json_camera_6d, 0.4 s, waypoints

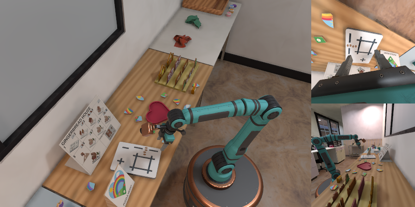R 31 233 1481, -35 69 63, 24 72 -65, 66. Base. Camera 1453, 1 -66 -75
{"arm": {"position": [0.031, 0.233, 1.481], "rotation": [0.906, 0.075, 0.417, 0.240, 0.719, -0.652], "gripper": 0.066}, "base": [0.000, 0.000, 0.000]}

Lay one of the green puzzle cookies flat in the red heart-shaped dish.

{"arm": {"position": [-0.004, 0.175, 1.635], "rotation": [0.665, 0.114, 0.738, 0.518, 0.641, -0.566], "gripper": 0.066}, "base": [0.000, 0.000, 0.000]}
